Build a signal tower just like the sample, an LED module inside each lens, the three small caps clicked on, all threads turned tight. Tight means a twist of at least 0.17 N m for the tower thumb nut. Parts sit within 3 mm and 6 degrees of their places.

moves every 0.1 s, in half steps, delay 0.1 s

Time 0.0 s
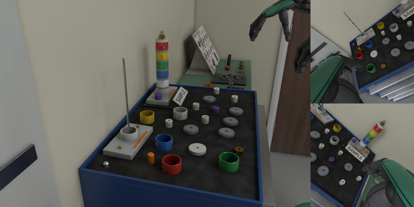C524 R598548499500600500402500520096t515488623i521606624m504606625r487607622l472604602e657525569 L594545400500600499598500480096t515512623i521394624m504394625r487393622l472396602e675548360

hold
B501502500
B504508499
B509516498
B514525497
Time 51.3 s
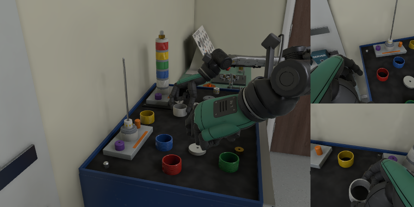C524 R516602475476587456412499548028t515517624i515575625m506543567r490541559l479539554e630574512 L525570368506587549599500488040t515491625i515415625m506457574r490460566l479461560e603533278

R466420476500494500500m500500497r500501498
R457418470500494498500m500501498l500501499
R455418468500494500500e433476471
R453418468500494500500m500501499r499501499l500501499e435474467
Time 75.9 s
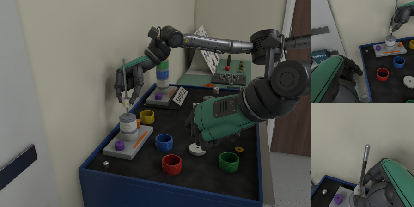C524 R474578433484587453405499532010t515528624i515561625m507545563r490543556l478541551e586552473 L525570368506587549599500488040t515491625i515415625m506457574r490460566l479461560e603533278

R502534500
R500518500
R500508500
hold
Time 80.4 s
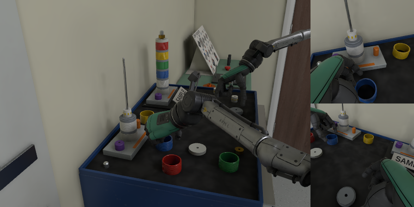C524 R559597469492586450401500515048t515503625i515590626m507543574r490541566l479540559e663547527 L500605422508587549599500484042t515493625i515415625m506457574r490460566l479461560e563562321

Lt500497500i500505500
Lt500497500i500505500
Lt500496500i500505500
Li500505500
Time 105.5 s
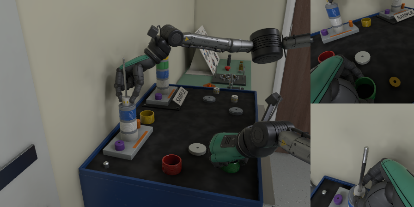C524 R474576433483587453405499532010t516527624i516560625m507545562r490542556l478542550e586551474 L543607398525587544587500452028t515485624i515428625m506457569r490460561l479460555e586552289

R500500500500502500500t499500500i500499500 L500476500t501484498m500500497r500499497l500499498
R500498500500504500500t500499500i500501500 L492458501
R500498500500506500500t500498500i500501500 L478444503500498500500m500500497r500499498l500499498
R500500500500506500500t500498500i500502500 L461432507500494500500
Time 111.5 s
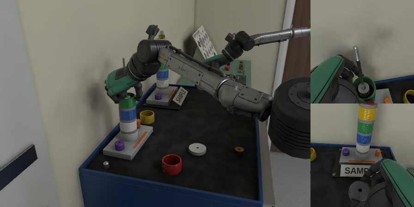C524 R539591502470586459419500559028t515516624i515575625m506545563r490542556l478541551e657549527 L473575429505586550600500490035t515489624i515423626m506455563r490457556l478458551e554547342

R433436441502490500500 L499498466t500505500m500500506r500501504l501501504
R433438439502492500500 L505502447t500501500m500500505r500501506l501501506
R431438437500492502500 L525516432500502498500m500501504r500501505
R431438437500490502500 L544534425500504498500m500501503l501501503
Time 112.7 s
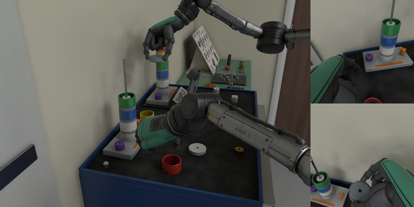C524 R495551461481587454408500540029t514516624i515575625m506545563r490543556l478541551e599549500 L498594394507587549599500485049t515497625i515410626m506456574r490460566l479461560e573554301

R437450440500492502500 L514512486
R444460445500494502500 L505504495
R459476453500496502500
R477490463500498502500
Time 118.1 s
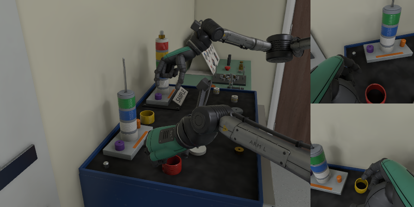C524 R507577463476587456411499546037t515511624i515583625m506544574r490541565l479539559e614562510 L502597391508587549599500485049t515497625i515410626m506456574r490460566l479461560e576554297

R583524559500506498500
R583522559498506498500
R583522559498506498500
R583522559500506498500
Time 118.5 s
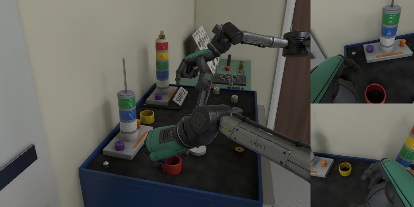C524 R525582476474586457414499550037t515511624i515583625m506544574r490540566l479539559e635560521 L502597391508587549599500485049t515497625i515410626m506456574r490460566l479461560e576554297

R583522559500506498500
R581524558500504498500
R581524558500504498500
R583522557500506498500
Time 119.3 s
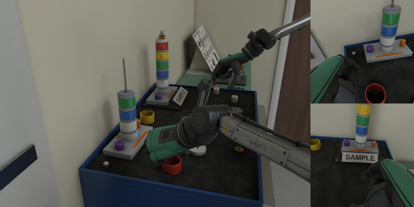C524 R563592504470586460419499559037t515511624i515583625m506544574r490540566l479539559e677519523 L502597391508587549599500485049t515497625i515410626m506456574r490460566l479461560e576554297

R565518548500506500500
R550514538500504500500
R536510525500502498500
R520506513
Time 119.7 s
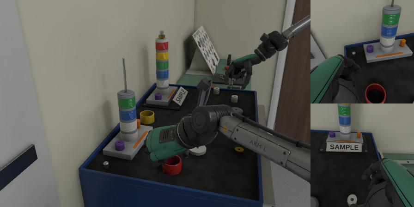C524 R575596513468586461421499562037t515511624i515583625m506544574r490540566l479539559e683512519 L502597391508587549599500485049t515497625i515410626m506456574r490460566l479461560e576554297

hold
hold
hold
R490524483t500505500i500495500
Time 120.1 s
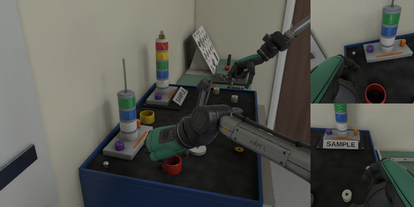C524 R578597514469587461422500562037t515511624i515583625m506544574r490540566l479539559e683509517 L502597391508587549599500485049t515497625i515410626m506456574r490460566l479461560e576554298

R479546467
R477546467i500495500
R483534480t500504500i500495500
R492524489i500495500
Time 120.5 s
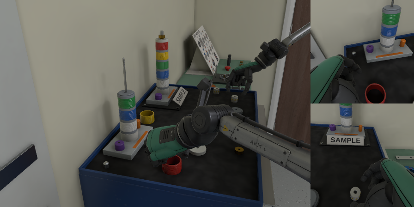C524 R575604509469587461421500562030t515515624i515578625m506544574r490540566l479539559e682521521 L502597391508587549599500485049t515497625i515410626m506456574r490460566l479461560e576554298

R499516496t500504500i500495500
Rt500504500i500495500
Rt500504500i500495500
R500500500t500504500i500495500
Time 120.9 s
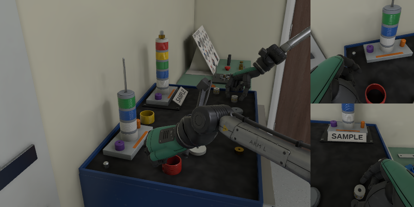C524 R574608508469587461421500562023t515520624i515572625m506544574r490540566l479539559e680524523 L502597391508587549599500485049t515497625i515410626m506456574r490460566l479461560e576554298

Rt500504500i500495500
Rt499505500i500494500
Rt499505500i500494500
Rt500505500i501494500
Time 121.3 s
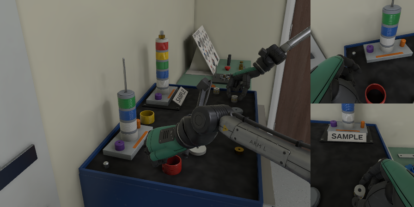C524 R573608508469587461421500562015t515525625i515565626m506544574r490540566l479539559e680524523 L502597391508587549599500485049t515497625i515410626m506456574r490460566l479461560e576554298

Rt500502500
Rt501506498i501494498m500500499
Rt501511497i501489496m500500497r500500497l500500498
Rt502515496i502486495
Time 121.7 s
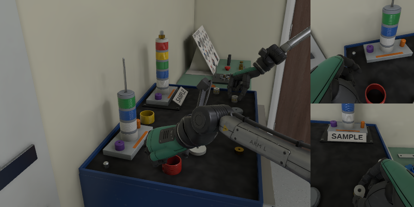C524 R574608508469587461421500562011t515527625i516562626m506544574r490540566l479539559e680524523 L502597391508587549599500485049t515497625i515410626m506456574r490460566l479461560e576554298

Rm500500497r500500497l501500497
Rt501515496i502486495m500500497r500500497
Rm500500497l501501498
R500490500m500500497r500500497l500500498
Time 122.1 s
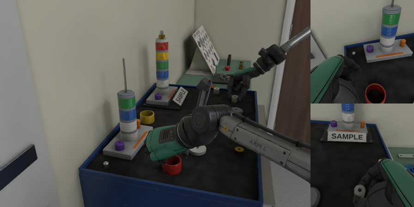C524 R574608508469587461421500562010t515528624i515561625m507544570r490540561l479539556e680524523 L502597391508587549599500485049t515497625i515410626m506456574r490460566l479461560e576554298

R500474498
R491458491t502515496m500500497r500501497l500500498
R475446483500498500500
R456440472500496500500m500500497r500501498l500501498
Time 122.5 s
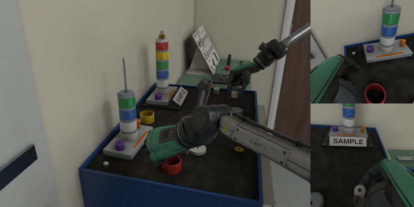C524 R572601507469587461421500562010t515528624i515561625m507544566r490540558l479540553e681522522 L502597391508587549599500485049t515497625i515410626m506456574r490460566l479461560e576554298

R438440460500494500500
R427442454500492500500
R425444452500492502500m500501498r500501499l500501499
R425444452500492502500
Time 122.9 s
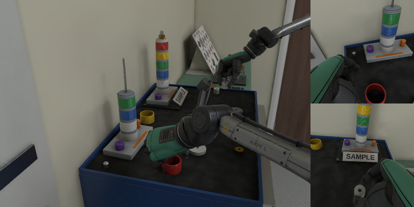C524 R558589498471587459418500558010t515528624i515561625m507544564r490541557l478541552e675527525 L502597391508587549599500485049t515497625i515410626m506456574r490460566l479461560e576554297

R423446452500492500500
R422448450500492500500r499502499e404572503
R422448450500492502500e396562492
R422448450500492502500e395552484
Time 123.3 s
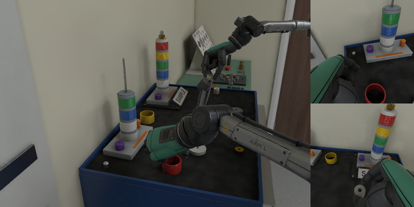C524 R542577487474587457415500553010t515528624i515561625m507545562r490543556l478541551e657544528 L502597391508587549599500485049t515497625i515410626m506456574r490460566l479461560e576554298

R422452450500494502500e394538476
R422450448500494502500
R424450448500492502500
R422450448500492502500
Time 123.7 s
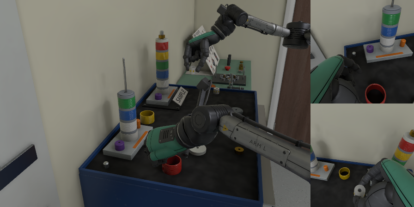C524 R525566475476586456412500547010t515528624i515561625m507545562r490543556l478541551e634553523 L502597391508587549599500485049t515497625i515410626m506456574r490460566l479461560e576553298

R422452448502494502500
R422452448502494500500
R422450450500494500500
R424450450500494502500
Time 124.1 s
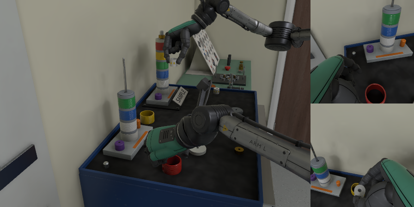C524 R508555464480587455409500542010t515528624i515561625m507545562r490543556l478541551e612551512 L502597391508587549599500485049t515497625i515410626m506456574r490460566l479461560e576553298

R424452448500494502500
R422454446498492502500
R422452446498492502500
R426456450500494502500
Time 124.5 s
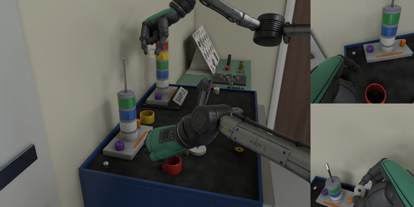C524 R491545452483587453407501536010t515528624i515561625m507545562r490543556l478541551e596542497 L502597391508587549599500485049t515497625i515410626m506456574r490460566l479461560e576553298

R433462451501496504500
R450476456501498504500
R469490464500498502500
R483496478
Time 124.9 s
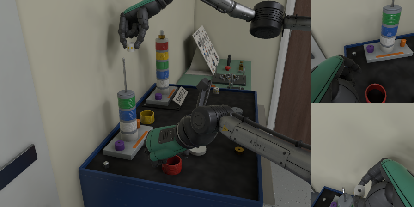C524 R478538441484587453405500532010t515528624i515561625m507545562r490543556l478541551e586531479 L502597390508587549599500485049t515497625i515410626m506456574r490460566l479461560e576553298

R493500493
hold
R500500502
hold
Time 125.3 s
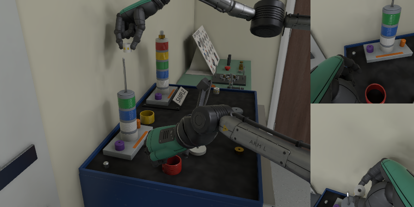C524 R477538439484587453405500532010t515528624i515561625m507545562r490543556l478541551e585530475 L502597391508587549599500485049t515497625i515410626m506456574r490460566l479461560e576553298

R497500490
R491502475
R489504467
R492506473
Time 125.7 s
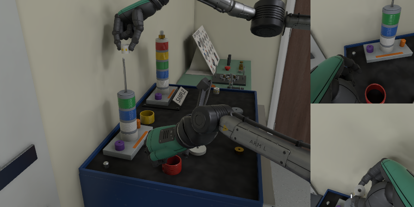C524 R475539435484587453405500532010t515528624i515561625m507545562r490543556l478541551e584528471 L502597391508587549599500485049t515497625i515410626m506456574r490460566l479461560e576553298

R496506484
R497506492
R498510498
R500514500
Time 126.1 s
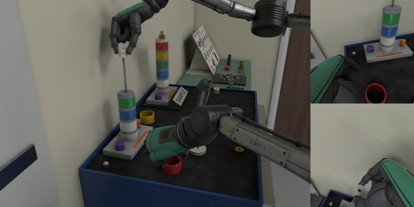C524 R474540433484587453405500532010t515528624i515561625m507545562r490543556l478541551e583528469 L502597391508587549599500485049t515497625i515410626m506456574r490460566l479461560e576553298

R502512500
hold
hold
hold
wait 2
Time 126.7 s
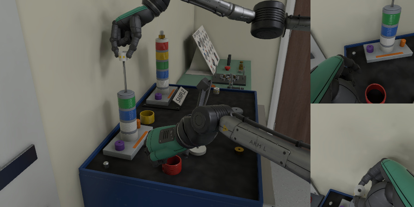C524 R475542433484587453405500532010t515528624i515561625m507545562r490543556l478541551e583530470 L502597391508587549599500485049t515497625i515410626m506456574r490460566l479461560e576553298

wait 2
R500514500
R500534500
R500552502
R500562502
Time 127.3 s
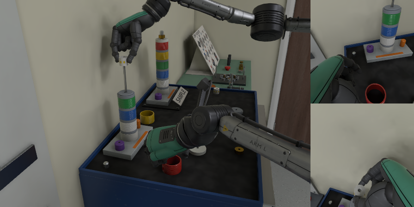C524 R475547432484587453405500532010t515528624i515561625m507545562r490543556l478541551e583532471 L502597390508587549599500485049t515497625i515410626m506456574r490460566l479461560e576553298

R502566502
R502564502e505546509
R500552502e505536505
R500536500
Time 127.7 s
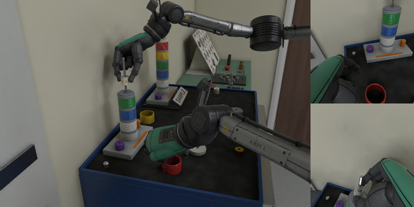C524 R475561433484587453405500532010t515528624i515561625m507545562r490543556l478541551e584541474 L502597391508587549599500485049t515497625i515410626m506456574r490460566l479461560e576553298

R502524500
R500514500
hold
R502500500
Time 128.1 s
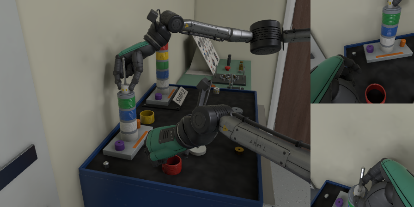C524 R474566433484587453405500532010t515528624i515561625m507545562r490543556l478541551e585544475 L502597391508587549599500485049t515497625i515410626m506456574r490460566l479461560e576554297

hold
hold
R500500500500502500500t501512497i502490497
R500500500500504500500t500504499i500497499
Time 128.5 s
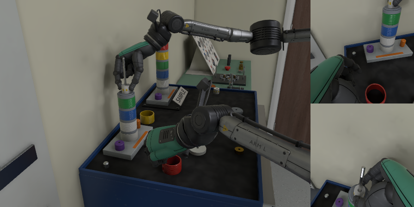C524 R475566433484587453405500532010t515528624i515561625m507545562r490543556l478541551e585544475 L502597391508587549599500485049t515497625i515410626m506456574r490460566l479461560e576554297

R500498500500506500500t500499500i500501500
R500498500500506500500i500501500
R500498500500506500500t500498500i500501500
R502498502t500498500i500502500
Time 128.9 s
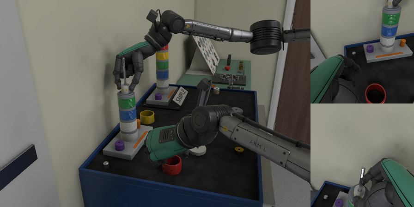C524 R475566433482587454407500536013t515526624i515563625m507545562r490543556l478541551e585544475 L502597391508587549599500485049t515497625i515410626m506456574r490460566l479461560e576554297

R503496508500502500500t500494500i500507500m500500502r500499501l500499501
R506496517t500490500i500512500r500499502l500500503
R513498535t500486500i500516500m500498507r500498506l500499503
R519506552500502500500t500484500i500517500m500498508r500499504l501498506
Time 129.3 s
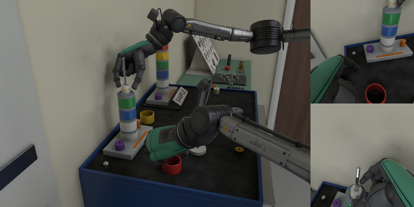C524 R476565435481587454407500538026t515518624i515573626m507545564r490542558l478541553e585545477 L502597390508587549599500485049t515497625i515410626m506456574r490460566l479461560e576554297

R525526567500504500500t500487500i500515500m499499507r500499506
R528548575500504500500t500493500i500509500m499501505r500499505l500500503
R530560575498506500500r500499503l501500502
R530566573498506500500r500500502
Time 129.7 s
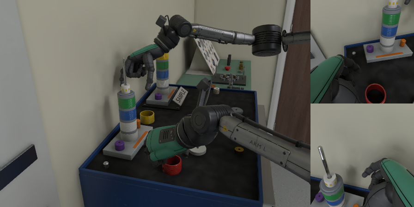C524 R481573450479587455409499541048t515504625i515590626m506544573r490540565l478539558e591550489 L502597391508587549599500485049t515497625i515410626m506456574r490460566l479461560e576554297

R530570571500506500500
R530570569500506498500e541538537
R527564563500506498500e538534529
R524556555500504500500
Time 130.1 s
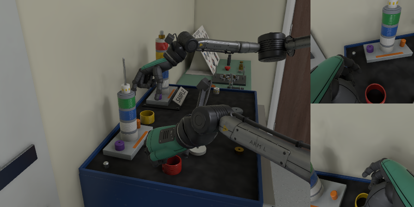C524 R487588466477587455411500545049t515503625i515590626m506544574r490540566l479539559e601558499 L502597391508587549599500485049t515497625i515410626m506456574r490460566l479461560e576554297

R518542542500504500500
R512532531
R506516515
hold
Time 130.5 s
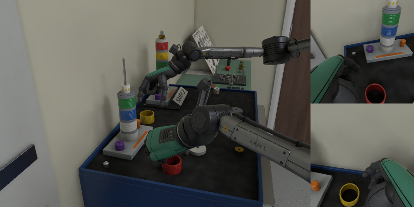C524 R491596474476587456412500547049t515503625i515590626m506544574r490540566l479539559e607562503 L502597391508587549599500485049t515497625i515410626m506456574r490460566l479461560e576554297

R500500500
hold
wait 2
R488520486t500504500i500496500
R478540471
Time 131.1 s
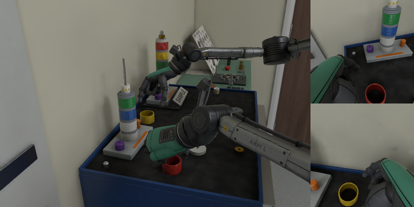C524 R490597474476587456412500547049t515503625i515590626m506544574r490540566l479539559e607563504 L502597391508587549599500485049t515497625i515410626m506456574r490460566l479461560e576554297

R481540468t500504500i500496500
R491530477t500504500i500496500
R498520488t500504500i500496500
R502514498i500496500
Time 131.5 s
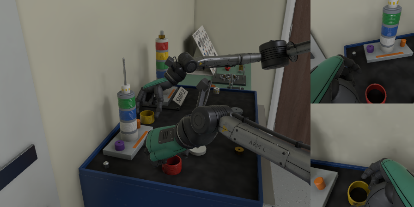C524 R487606468476587456412500547039t515509625i515584626m506544574r490540566l479539559e604565498 L502597390508587549599500485049t515497625i515410626m506456574r490460566l479461560e576554297

R500506502t500503500i500496500
R500502500t500503500i500496500
Rt500503500i500495500
Rt500504500i500495500
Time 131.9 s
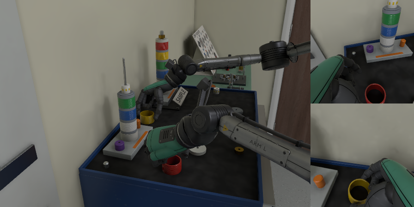C524 R487607468476587456412500547034t515512625i515579626m506544574r490540566l479539559e604566498 L502597391508587549599500485049t515497625i515410626m506456574r490460566l479461560e576554297

Rt500504500i500495500
Rt500504500i500494500
Ri500495499
Rt501509499i501491498m500500498r500500498l500500498
